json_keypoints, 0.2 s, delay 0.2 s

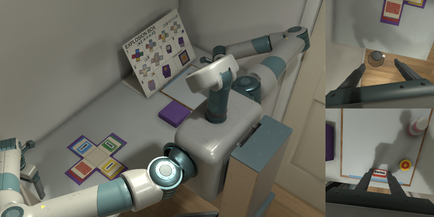R 356 -510 19, 0 0 -100, 1 -100 0, 53. L 555 466 120, -1 0 -100, -94 -35 0, 110. Base. Camera -356 746 1431, 44 -52 -73, -77 -64 0
{"right": {"points": [356.4, -510.2, 138.7, 356.0, -473.7, 18.7, 356.5, -546.7, 18.7]}, "left": {"points": [555.5, 465.2, 240.2, 493.9, 443.1, 120.5, 615.9, 488.0, 119.9]}, "base": [0.0, 0.0, 0.000]}

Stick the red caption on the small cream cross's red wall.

{"right": {"points": [357.9, -504.5, 168.1, 357.0, -473.1, 48.1, 358.1, -535.8, 48.1]}, "left": {"points": [555.4, 465.5, 240.2, 493.8, 443.2, 120.5, 615.8, 488.1, 119.9]}, "base": [0.1, 0.1, 0.000]}
